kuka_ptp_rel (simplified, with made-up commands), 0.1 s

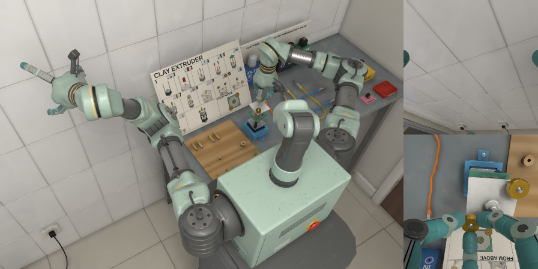R joints 81 60 -79 101 -133 115 122, 482 -361 174, 0 0 -100, 49 87 0, 16, tips 0 -16 147, 13 8 147, -15 8 146. L joints 83 -16 34 120 22 -144 102, 572 355 543, 91 24 -35, 25 -97 -2, 142, tips 0 82 147, 71 -41 147, -71 -41 147. Torso joints 449. Base. Camera -254 419 1236, 52 -35 -78, -54 -84 1

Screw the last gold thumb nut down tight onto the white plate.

R: PTP_REL {A1 -1.05, A2 -0.11, A3 1.50, A4 0.00, A5 -1.01, A6 1.07, A7 7.87}
R: GRIP(1.3)
R: SET_thumb({thumb_x 0.0, thumb_y -3.2, thumb_z 1.6})
R: SET_index({index_x 4.5, index_y 2.3, index_z 2.4})
R: SET_middle({middle_x -4.2, middle_y 2.7, middle_z 2.6})
